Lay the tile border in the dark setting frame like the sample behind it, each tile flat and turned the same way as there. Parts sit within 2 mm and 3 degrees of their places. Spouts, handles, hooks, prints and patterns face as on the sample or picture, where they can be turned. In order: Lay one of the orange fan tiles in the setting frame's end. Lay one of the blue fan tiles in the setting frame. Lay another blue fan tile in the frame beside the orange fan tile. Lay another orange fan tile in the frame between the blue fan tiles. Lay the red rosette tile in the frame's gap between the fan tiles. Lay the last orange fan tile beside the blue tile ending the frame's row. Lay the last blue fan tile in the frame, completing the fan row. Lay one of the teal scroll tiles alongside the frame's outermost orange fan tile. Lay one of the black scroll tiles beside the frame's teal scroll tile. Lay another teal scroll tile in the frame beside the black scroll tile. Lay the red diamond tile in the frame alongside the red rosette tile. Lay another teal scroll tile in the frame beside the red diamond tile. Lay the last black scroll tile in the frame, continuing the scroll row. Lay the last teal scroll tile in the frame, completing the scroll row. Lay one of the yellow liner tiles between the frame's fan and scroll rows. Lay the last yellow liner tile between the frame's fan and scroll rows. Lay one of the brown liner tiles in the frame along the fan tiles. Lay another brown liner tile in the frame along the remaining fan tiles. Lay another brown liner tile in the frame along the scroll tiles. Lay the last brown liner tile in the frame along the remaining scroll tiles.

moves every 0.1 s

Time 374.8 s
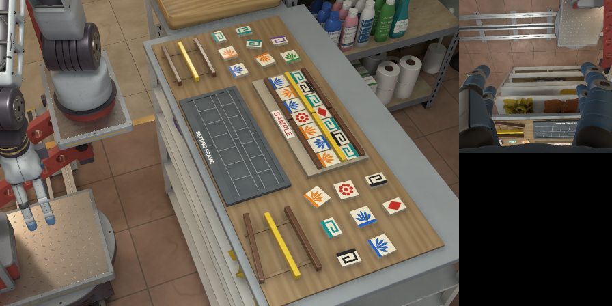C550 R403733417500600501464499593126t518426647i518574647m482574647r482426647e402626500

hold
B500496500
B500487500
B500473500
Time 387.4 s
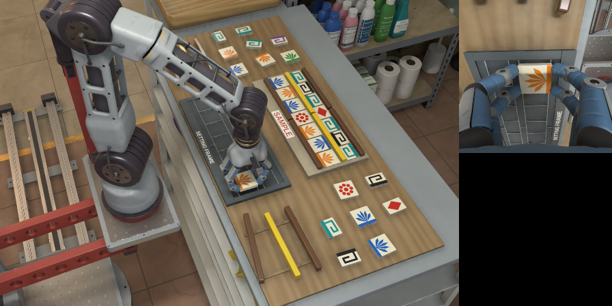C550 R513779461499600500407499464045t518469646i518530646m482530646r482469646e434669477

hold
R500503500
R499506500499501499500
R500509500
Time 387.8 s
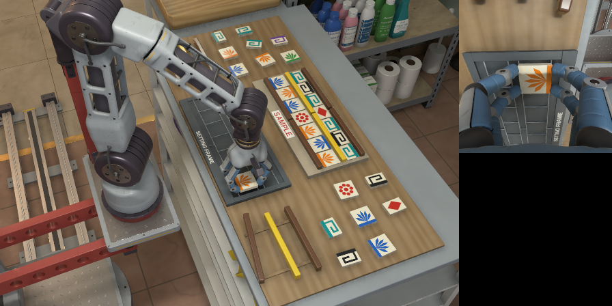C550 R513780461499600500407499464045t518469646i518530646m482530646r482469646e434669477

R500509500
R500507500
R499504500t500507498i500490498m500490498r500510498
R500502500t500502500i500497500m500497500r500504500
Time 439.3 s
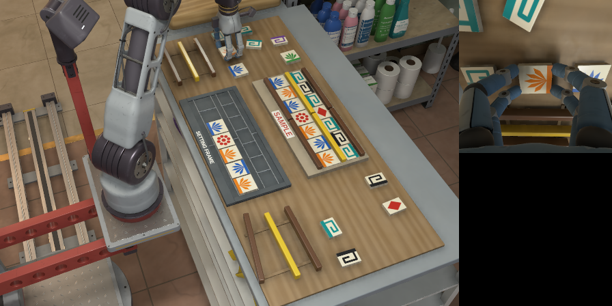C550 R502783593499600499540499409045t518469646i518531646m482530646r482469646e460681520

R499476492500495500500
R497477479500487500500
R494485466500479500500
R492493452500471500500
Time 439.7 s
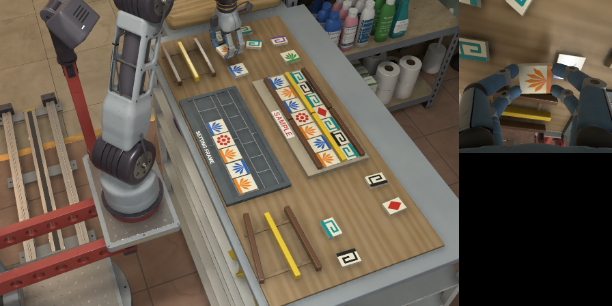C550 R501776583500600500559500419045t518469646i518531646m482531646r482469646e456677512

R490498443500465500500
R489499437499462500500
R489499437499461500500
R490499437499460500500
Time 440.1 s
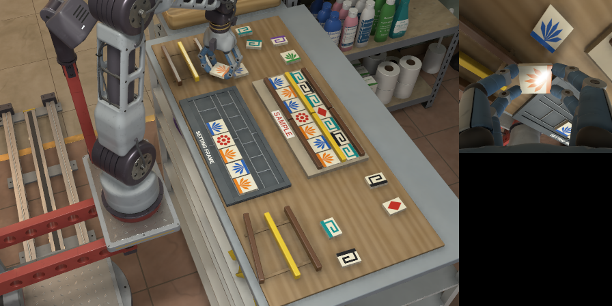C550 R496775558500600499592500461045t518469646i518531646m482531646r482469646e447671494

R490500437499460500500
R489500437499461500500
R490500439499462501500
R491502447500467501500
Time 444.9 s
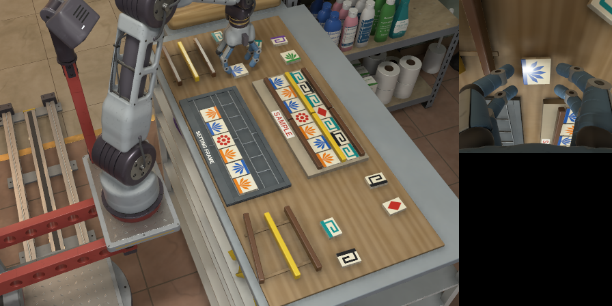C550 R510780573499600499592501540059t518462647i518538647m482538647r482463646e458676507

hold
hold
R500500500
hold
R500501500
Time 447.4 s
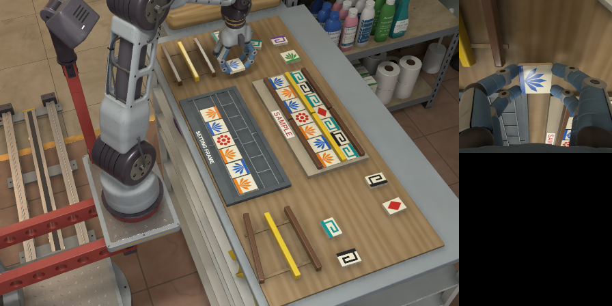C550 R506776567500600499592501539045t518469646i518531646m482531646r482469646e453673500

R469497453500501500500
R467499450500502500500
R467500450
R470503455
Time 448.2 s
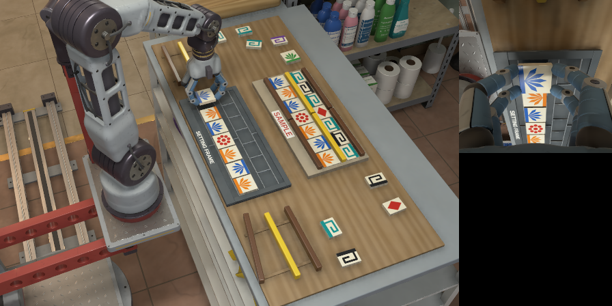C550 R485778536499600499593501536045t518469646i518531646m482531646r482469646e432669474

R499504499
hold
hold
hold
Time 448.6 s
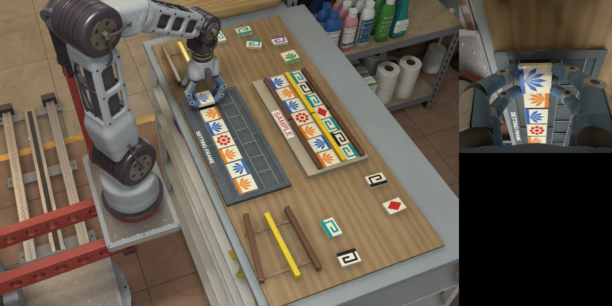C550 R485779535499600499593501536045t518469646i518531646m482531646r482469646e432669474

R500503500
R500506500
R500509500
R500509500
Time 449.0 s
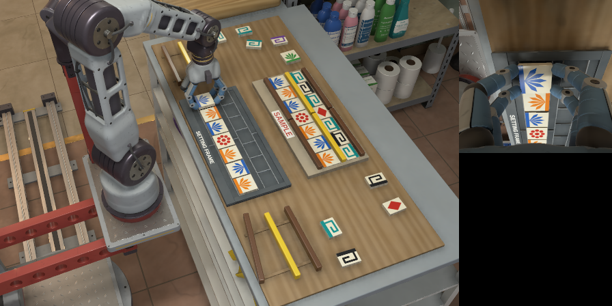C550 R485782535499600499593501536045t518469646i518531646m482531646r482469646e433669475

R500507500
R500504500t500507499i500490498m500490498r500510498
Rt500502500i500497500m500497500r500503500
Rt500499500i500501500m500501500r500499500
R500500500
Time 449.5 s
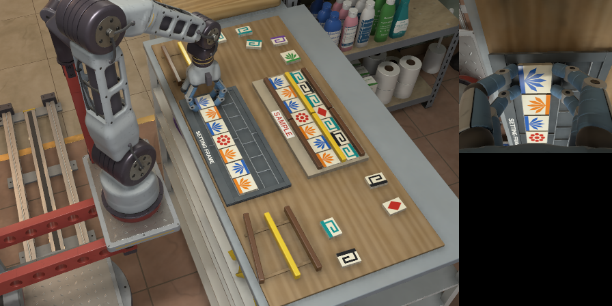C550 R485783535499600499593501536048t518468647i518532647m482532647r482468647e434669476

Rt500499500i500501500m500501500r500499500
Ri500501500m500501500
Rt500498500i500502500m500502500r500498500
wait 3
Ri500501500m500501500
Rr500499500
hold
Rt500499500
hold
hold
R500497500
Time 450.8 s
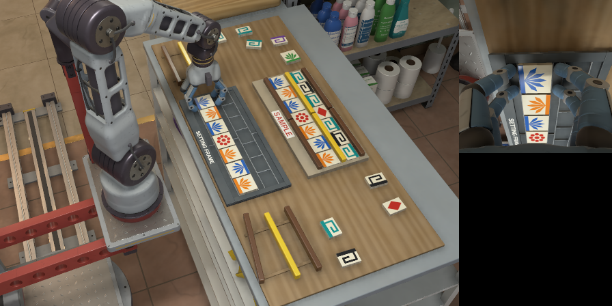C550 R485783535499600499593501536053t518465647i518535646m482535647r482465646e434669476

R500493500501501500500
R501485503501502500500
R503480508500504500500t500502500i500498500m500498500r500502500
R507482520500510500500t500501500i500499500m500499500r500501500
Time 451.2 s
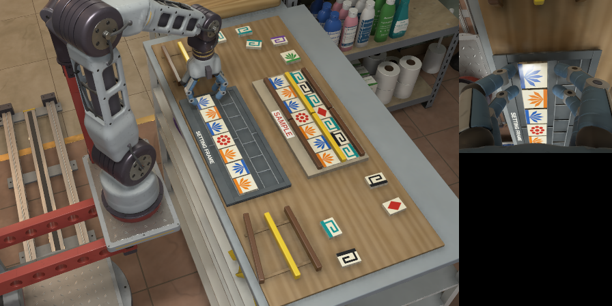C550 R486777537499600500595501532052t518466647i518534647m482534647r482466646e433669474

R511489533500517500500t500504499i500493499m500493499r500506499
R516496547499525500500t500501500i500499500m500499500r500501500
R519499556500529500500t500501500i500499500m500499500r500501500
R521501560500532500500t500504499i500495499m500495499r500506499
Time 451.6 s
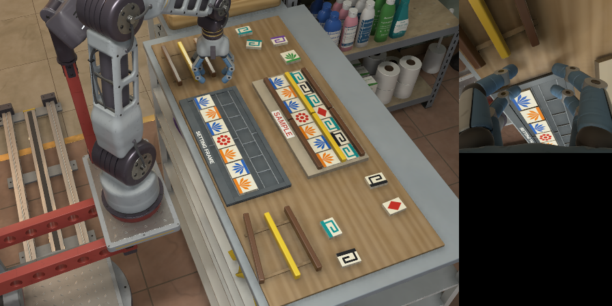C550 R492775557499600499600501497048t518467646i518532646m482532646r482468646e442670487

R521500561500532500500t500501500i500499500m500499500r500501500
R521501561500533499500t500501500i500497500m500497500r500502500
R520500561501533499500i500502501m500502501r500498501
R521500561501532499500
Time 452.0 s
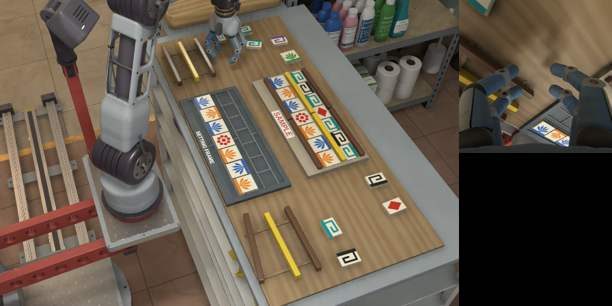C550 R501775582500600499588500453044t518469646i518530646m482530646r482470646e454675507

R521500561501532500500
R521501561501532500500
R520502560501532500500
R520504558500531500500
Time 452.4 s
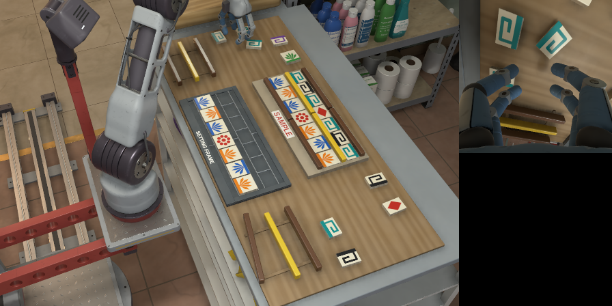C550 R510776606499600499559499419045t518469646i518530647m482530647r482469647e464685526

R518507553500529500500
R514510542501522499500
R509511528501515499500
R505508514
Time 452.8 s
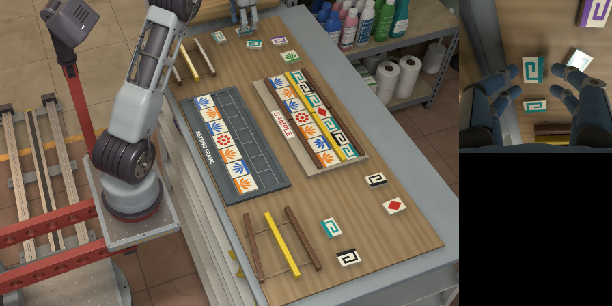C550 R515779622500600499534499406045t518469646i518530647m482530647r482469647e470698541

R503506505500503500500
hold
R500501500
hold
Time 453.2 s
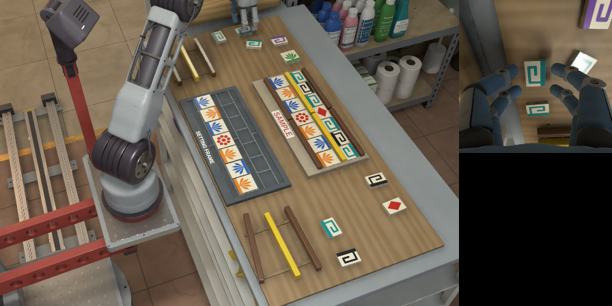C550 R516780622500600499533499406045t518469646i518530647m482530647r482469647e471699542

hold
R500504500
R500509500
R500512500
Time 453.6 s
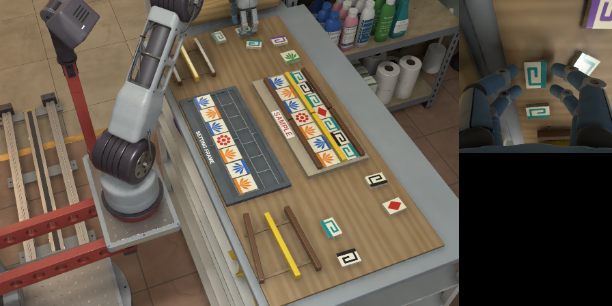C550 R516783622500600499533499406045t518469646i518530647m482530647r482469647e471699542

R500511500t500501501i500498500m500498500r500502500
R500508500t500504501i500495500m500495500r500505500
R500504500t500504500
R500502500t500506500i500495500m500495500r500505500
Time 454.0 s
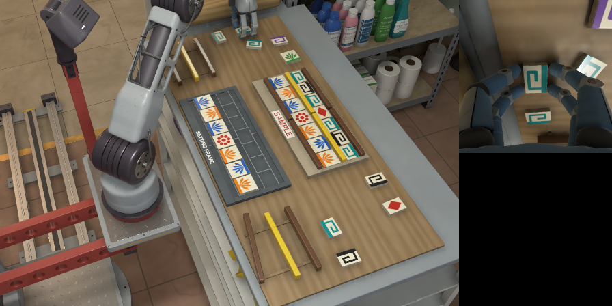C550 R516785622500600499533499406038t518472647i518526647m482526647r482473647e471700543

Rt500506500i500495500m500495500r500505500
Rt500505500i500495500m500495500r500505500
Rt500501500i500499500m500499500r500501500
Rt500504498i500494498m500493498r500506498
Rt500508497i500488496m500488496r500511496
R500499500t500510496i500486495m500486495r500514495
R500496500t500509497
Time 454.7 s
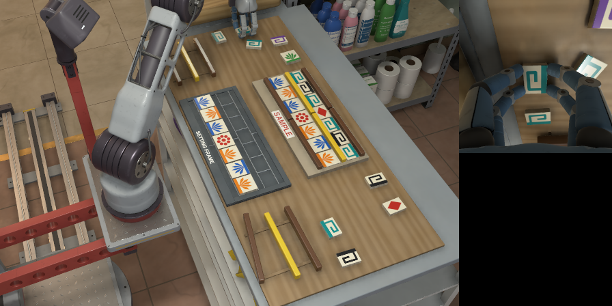C550 R516786622500600499533499406031t518476646i518524646m482524646r482476646e471700543

R500491499r500513496
R500482497500499500500i500487496
R501476492500497500500
R502478478500493500500
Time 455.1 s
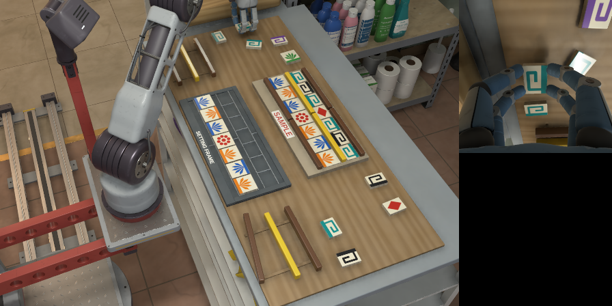C550 R516779621500600499535499406031t518476646i518523646m482523646r482476646e471698541

R504486464500490500500
R505492449500486500500
R506498440500482500500
R506499434500480500500
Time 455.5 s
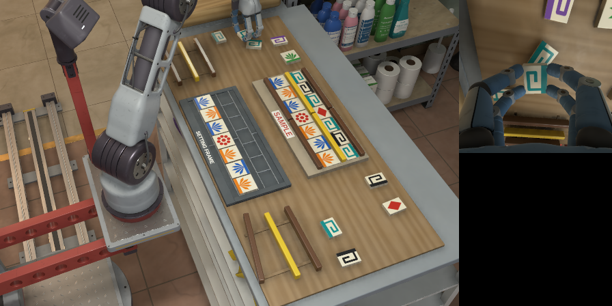C550 R517775602500600499552499414031t518476646i518523646m482523646r482476646e468687527

R506500434500481500500
R506499434499481500500
R506500434499480500500
R506500434499480500500
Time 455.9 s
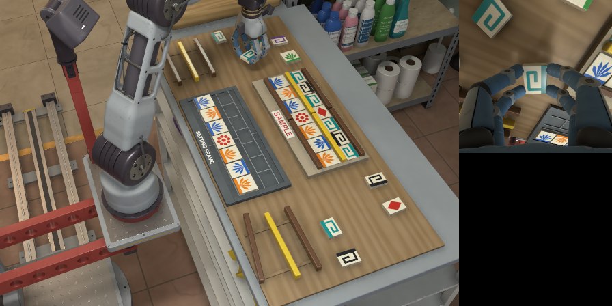C550 R519776575500600499573500432031t518476646i518523646m482523646r482476646e463678509

R506500433500481500500
R506499434499481500500
R507499434499480500500
R506500434499480500500
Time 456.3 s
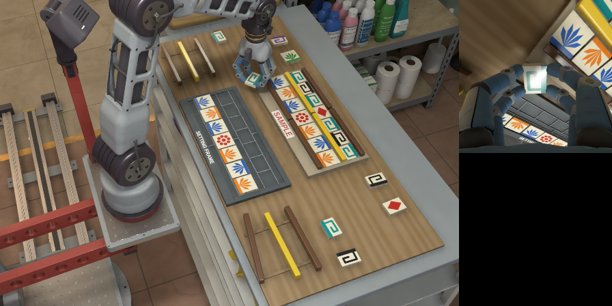C550 R522776548500600500589500454031t518476646i518523646m482523646r482476646e456672494

R506500434499480500500
R506500435499480500500
R507499434499480500500
R506499434499481500500
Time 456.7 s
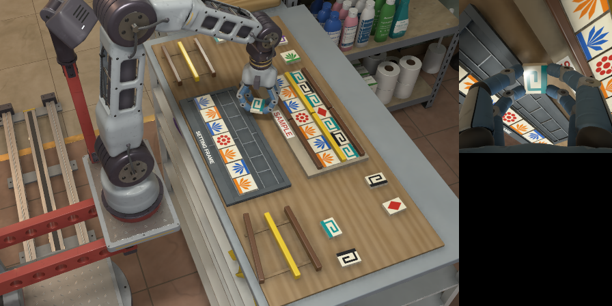C550 R524776521500600500598500481031t518476646i518523646m482523646r482476646e449670484

R506500434499481500500
R507500434499480500500
R507500434499480500500
R507500434499480499500
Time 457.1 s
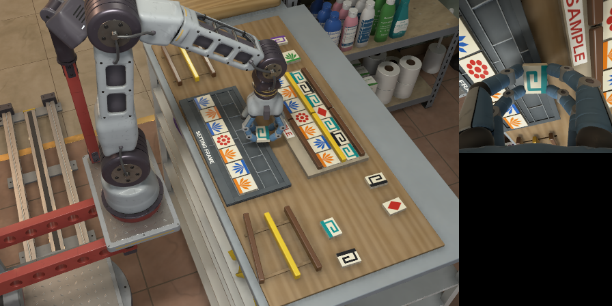C550 R526776494499600500600501508031t518476646i518523646m482523646r482476646e444669479

R507500435499481499500
R506502443499483500500
R505505453499486500500
R504508469499491500500
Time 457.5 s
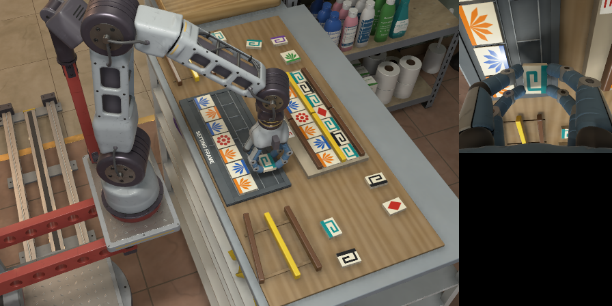C550 R527777471500600501595500532031t518476646i518523646m482523646r482476646e445669476

R503509483499495500500
R502507494
R501504499
hold
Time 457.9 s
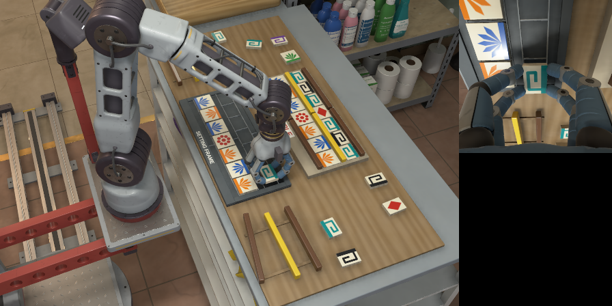C550 R528779467500600500593500536031t518476646i518523646m482523646r482476646e447669476

hold
R500500500
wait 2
R500503500
R500506500
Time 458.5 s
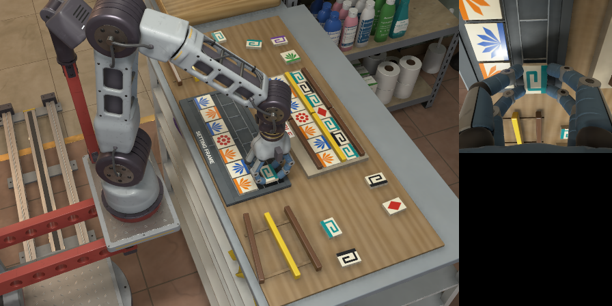C550 R528780467500600500593500536031t518476646i518523646m482523646r482476646e447670476

R500508500
R500507500
R500506500
R500504500t500506498i500490497m500490497r500510497
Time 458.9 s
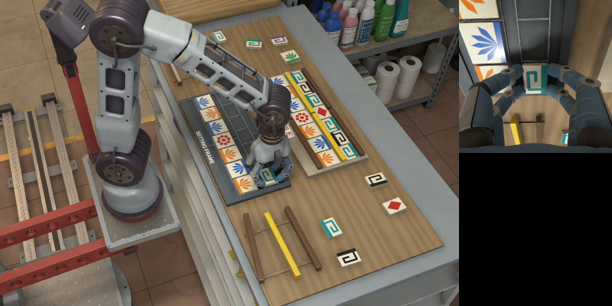C550 R528783467500600500593500536031t518476646i518523646m482523646r482476646e449670476

Rt500502499i500497499m500497499r500503499
Rt500499500i500501500m500501500r500499500
hold
Rt500499500i500501500m500501500r500499500
Rt500499500i500501500
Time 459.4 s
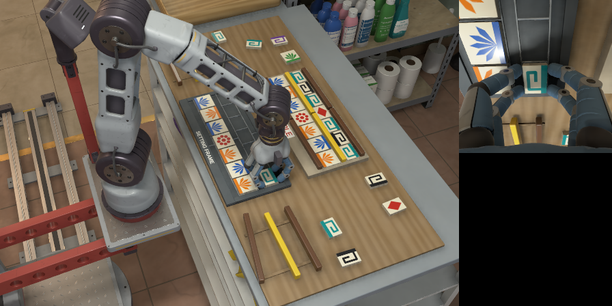C550 R528783467500600500593500536034t518475646i518525646m482525646r482475646e449670476

Rt500498500i500502500m500502500r500498500
Rt500499500
Rr500499500
Ri500501500m500501500r500499500
Rt500499500
hold
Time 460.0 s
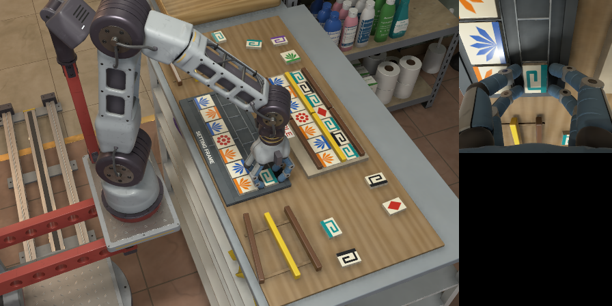C550 R528783467500600500593500536038t518473646i518527646m482527646r482473646e449670476

R500497500
R500493500
R501486498500502500500
R504481494500505500500t500498500i500503500m500503500r500498500
